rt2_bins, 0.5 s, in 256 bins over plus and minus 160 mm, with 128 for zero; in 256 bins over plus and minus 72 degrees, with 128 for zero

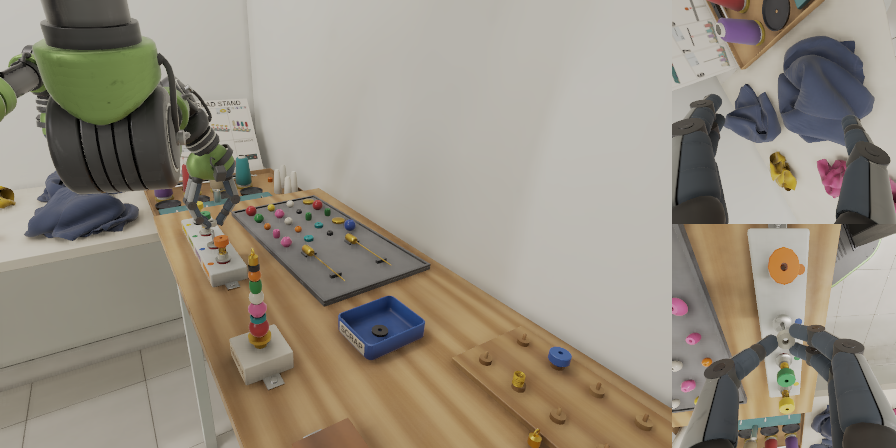R 441 -5 92, -7 5 -100, -84 54 9, 11, tips 0 -14 145, 12 14 146, -12 12 146. L 520 467 148, 49 27 -83, -80 -25 -55, 126, tips 0 75 145, 12 -74 147, -12 -74 147. Base. Camera -157 -542 419, 84 37 -40, 41 -91 1

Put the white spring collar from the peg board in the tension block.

0 127 128 116 128 128 128 255 128 128 128 128 128 128 128 128 128 128 128 128 128 128 128 0 128 128 128 128 128 128 128 128 128 128 128 128
